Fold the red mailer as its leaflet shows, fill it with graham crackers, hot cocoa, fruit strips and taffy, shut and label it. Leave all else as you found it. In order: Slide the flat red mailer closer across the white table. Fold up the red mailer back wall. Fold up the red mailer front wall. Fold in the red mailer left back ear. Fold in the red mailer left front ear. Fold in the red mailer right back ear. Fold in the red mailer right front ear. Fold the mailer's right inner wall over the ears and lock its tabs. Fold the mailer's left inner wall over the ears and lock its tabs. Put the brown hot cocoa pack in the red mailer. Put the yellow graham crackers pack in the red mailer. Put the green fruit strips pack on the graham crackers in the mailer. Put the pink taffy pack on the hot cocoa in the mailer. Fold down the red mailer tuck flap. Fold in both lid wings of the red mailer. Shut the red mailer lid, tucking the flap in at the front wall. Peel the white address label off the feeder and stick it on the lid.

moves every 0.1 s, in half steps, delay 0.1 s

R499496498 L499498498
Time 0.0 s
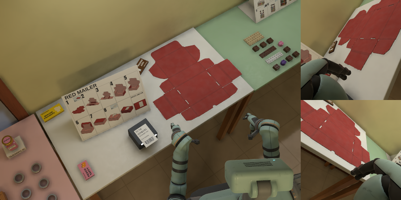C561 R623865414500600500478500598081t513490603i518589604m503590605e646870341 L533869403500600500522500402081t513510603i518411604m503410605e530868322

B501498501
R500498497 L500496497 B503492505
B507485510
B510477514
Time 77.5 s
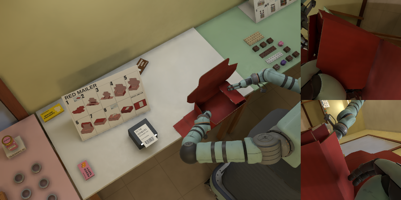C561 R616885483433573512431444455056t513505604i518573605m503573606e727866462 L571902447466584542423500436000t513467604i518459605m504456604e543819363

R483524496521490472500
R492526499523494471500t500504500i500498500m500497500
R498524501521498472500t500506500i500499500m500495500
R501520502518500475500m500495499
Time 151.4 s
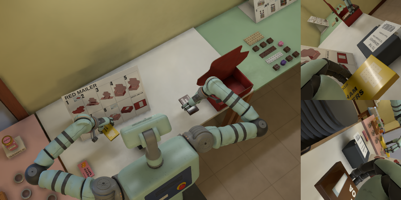C561 R554874449484596524416500445053t513508605i518573606m503574605e628845403 L447869415499600499424499435053t513491604i518426606m503426605e381829346

L527496504
R500496497499500498500t500517498
R501494494 L498496494
hold
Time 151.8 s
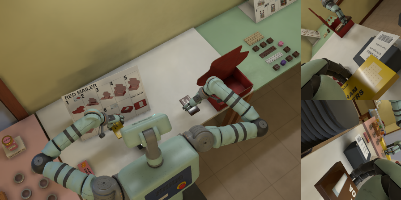C561 R555875449485596523417500445053t513508605i518573606m503574605e628845403 L456868417499600500417499445053t513491604i518426606m503426605e384830355

hold
L499498498
L497498500
hold
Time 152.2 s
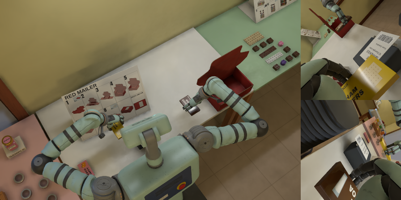C561 R555875449485596523417500445053t512508604i518573606m503574605e629844403 L456868417500600500417500445053t513491604i518426606m503426605e384831355

hold
hold
B499498500
B498492500
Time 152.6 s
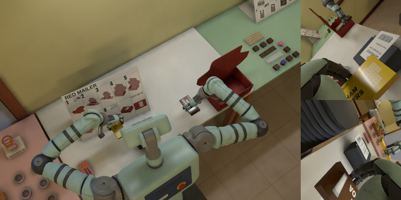C561 R555875449485596523417500445053t512508604i518573606m503574605e629844403 L456868417500600500417500445053t513491604i518426606m503426605e384831355

B496485500
B494478500
B492471500
B491465500
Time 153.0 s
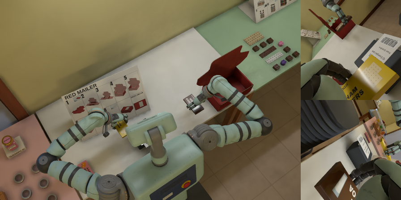C561 R562874451485596523417500445053t512508604i518573606m503574605e634844405 L463869420500600500417500444053t513491604i518426606m503426605e390831357

B489459499
Lt499484498i499508500m502509499 B488454499
B487449500
B485444500
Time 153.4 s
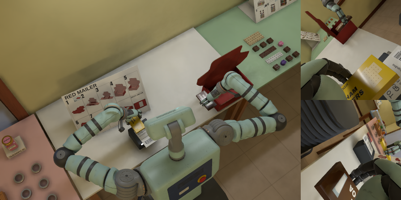C561 R580874458485596523417500445053t512508604i518573606m503574605e652844411 L481868426500600500417500445053t512491604i517426606m504426605e407831363

B484440499
B483437499
B482434499
B482433500
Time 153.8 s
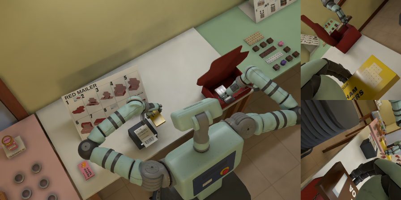C561 R607874467485596523416500445053t512508604i518573606m503574605e677844419 L508868435500600500417500445053t512491604i517426606m504426605e433831372

B482432500
Rt502517498i499488499m501494500 B482431499
B482431499
Lt501484498m500509499 B482432499
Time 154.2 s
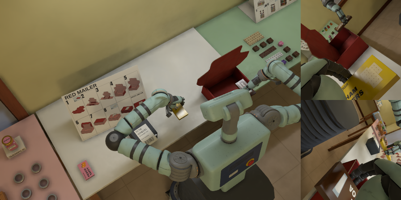C561 R637875477485596523416500445053t512508604i518573606m504574605e707844429 L538868445500600500417500445053t512491604i517426606m504426605e462831382

B482433499
B483436500
B484439500
B485443499
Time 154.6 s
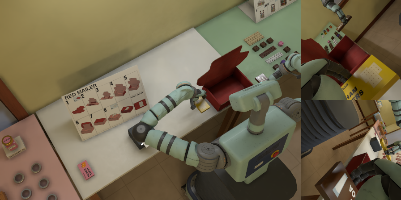C561 R666875486485596523416500445053t513508605i518573605m504573606e736844438 L567868455500600500416500445053t512491604i517426606m504426605e491831391

L497498497 B486447499
B487452500
B488457500
B490463500
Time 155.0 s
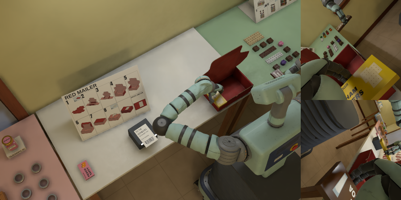C561 R688875493485596523416500445053t513508605i518573605m504573606e759844446 L589869462500600500416500445053t512491604i517426606m504426605e514831399

B492468500
B493475500
B495482500
Lt502484498m500509499 B497489500
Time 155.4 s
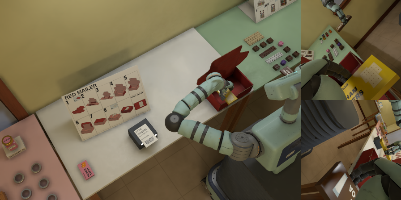C561 R701875498485596523416500445053t513508605i518573605m504573606e773844450 L602869466500600500416499445053t512491604i517426606m504426605e528831404

hold
hold
hold
hold
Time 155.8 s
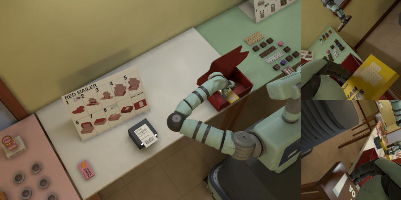C561 R702874498485596523416500445053t513508605i518573605m504573606e776844451 L603869467500600500416500445053t514491604i517426606m504426605e531831404

hold
L501514538
L495534575
L493548576
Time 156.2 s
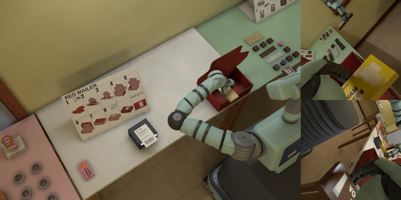C561 R703874498485596523416500445053t513508605i518573605m504573606e776844451 L603871473500600500416500445053t514491604i517426606m504426605e532832407

L495552559
L497558534
L500562513t499484498i500508500
L500564503
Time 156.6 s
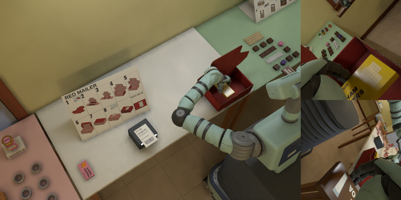C561 R702875498485596523416500445053t513508605i518573605m504573606e776844451 L602884484500600499416499445053t514491604i517426606m504426605e538841415

L499562498
L500554497
L499546498
L499536498
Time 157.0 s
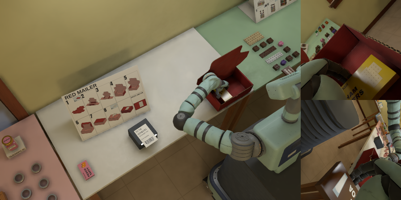C561 R702875498485596523416500445053t513508605i518573605m504573606e776844451 L602897484500600500416500445052t513491604i517426606m504426605e539849414

R493496498 L501526494t500488499i500506500m500507499
R454496504 L499512496t500496500i500502500m500502500
R414496509 Lt500501500i500499500m500499500
R395496512 Lt500501500i500499500m500499500
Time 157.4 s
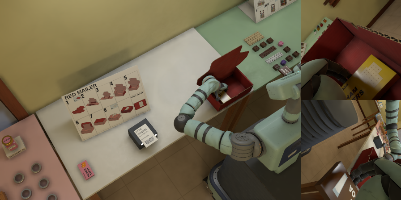C561 R696875499485596523416500445053t513508605i518573605m504573606e775844455 L602902484500600500416500445054t513492605i518425606m503425605e540853413

R391496507 L499492498t500501500i500498500m500498500
R391496497 L500470497t500502500i500497500m500498500
R394496489 L500444497t500507500i500494500m500494500
R408494486e439452577 L502430496t500508500m500495500e495480504
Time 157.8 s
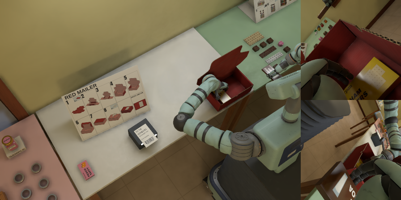C561 R672875500486597522416501445053t513508605i518573605m504573606e765833477 L602899484500600500416500445059t513494605i518422606m503423605e540852414

R419494487e443524566 L500426497i500498500m500498500e494458508
R413496486e431572570 L496426493t500505500i500497500m500498500
R402498483 L486426483500498500500t500509499i500493499m500492500
R394498479 L469438466498492501500t500509499m500491500
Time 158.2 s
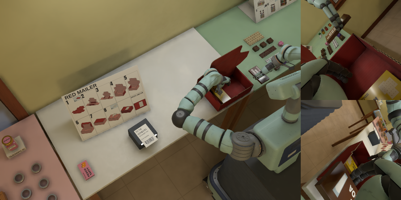C561 R653875498486596523416501446053t513508605i518573605m504573606e752833493 L601883483499600500417500445073t513503605i518416606m503418605e538843414

R390498477 L447462445498488501500
R393504477 L433482429498484501500
R404516478 L428492422498482501500
R425530482 L426498421497482503500
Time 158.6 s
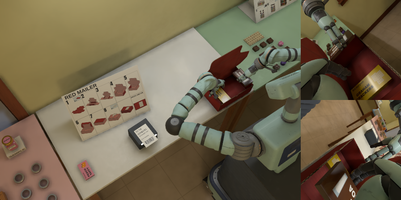C561 R630877495486596523416501445053t513508605i518573605m504573606e728846506 L589876471498600500423499437081t513510603i518412605m503410605e530835402

R457548489 L426500421497480503500
R482560494 L425502422497476503500
R496562495 L423502423497472505500
R500558497e503548479 L423502423497472505500
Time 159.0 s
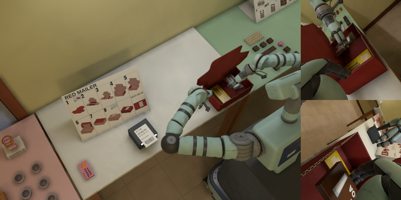C561 R621889493485596523416500445053t513508605i518573605m504573606e717856507 L573876455496600499434497425081t513511603i518412605m503410605e524830377

R502554499 L423502423497472505500
R502544499 L422502425497470505500
R503534497 L422502425495470504500
R502522499t500510500i500493500m499497500 L423502423495470504500
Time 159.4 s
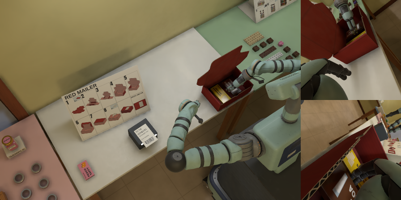C561 R621900493485596523416500445053t513508605i518573605m504573606e718864503 L555877438494600496453493412081t513511603i518412605m503410605e528818353

Rt500501500i500499500m500499500 L424502425497472505500
Rt500499500i500501500m500501500 L426502424497472505500
Rt500499500i500502500m501502500 L431504420497472505500
R503486500t500499500i500502500m500503500 L441508414497472505500
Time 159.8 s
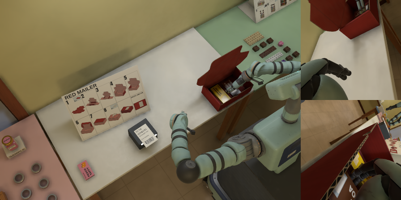C561 R621902493485596523416500445056t513505605i518574605m504574606e718866502 L538878422492599492474490404081t513511603i518412605m503410605e538803338

R503462500t500498500i500503500m500503500 L452510408498474504500e551458465
R502440499t500494500i500505500m500505500 L459512404498474504500e549468465
R502424499i500504500m500503500 L459514401497474505500
R503416497i500502500 L461514400497476505500
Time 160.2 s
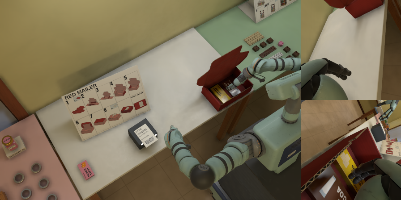C561 R621893493485596523416500445065t513502605i518579605m504579606e718862504 L527881401491599490494489401081t513511603i518412605m503410605e550793330

R505412493496500498500 L462514399498476504500
R513422481491500495500 L462514399497474503500
R525444464483500488500m499500499 L462516401495474504500
R526466463481500487500 L462514401497474505500
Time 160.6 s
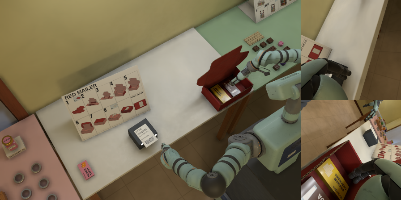C561 R623876489488597519416500446068t513499605i518580605m504579606e717849509 L519885379491599487514488402081t513511603i518412605m503410605e560791322

R516484479 L462514401497476505500
R506494492496500498500 L470510421497480503500
R502498499 L487504459
hold
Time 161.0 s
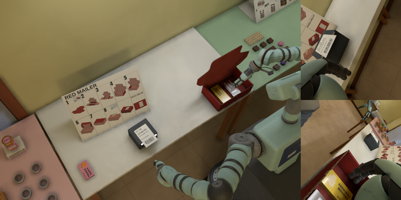C561 R626873485492599512416500446068t513499605i518580605m503579605e717845510 L511888361491598484530488405081t513511603i518412605m503410605e566794316

L503496500498500501500
L503496500
hold
hold
hold
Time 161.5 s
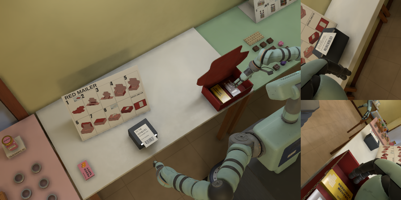C561 R626873485492599512416500446068t513499605i518580605m503579605e717845510 L511889361490598484530487405081t513511603i518412605m503410605e566794316

R504496502 L503496500
hold
L503496500
R503498497 L503496500
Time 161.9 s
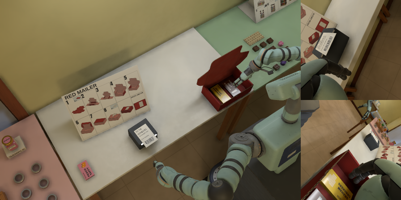C561 R626873486492599512416500446068t513499605i518580605m503579605e717845510 L511889361490598484530487405081t513511603i518412605m503410605e566794316

hold
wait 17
Lt501499500i500498499
Lt518491502i501495498m500496499
Lt542464496i502481490m500488497
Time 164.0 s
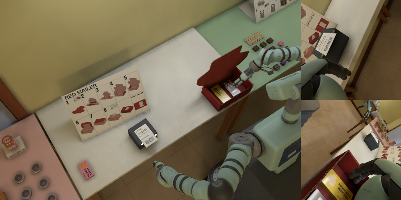C561 R626873485492599512416500446068t513499605i518580605m503579605e717845510 L511888361490598484530487405081t514510603i518413605m503410605e566794316

Lt548439481i504474484m500476492
Lt527425465i504473479m500468484
Lt495435464m500476485
hold
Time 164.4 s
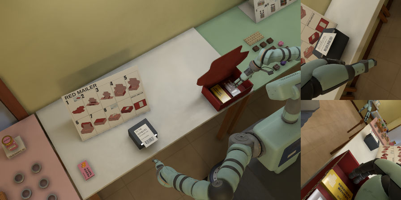C561 R626873485492599512416500446068t513499605i518580605m503579605e717845510 L511888361490598484530487405046t568442579i521387590m503380594e566794316

Lm501495494
Lt491493497
Lt494497499
B499504498
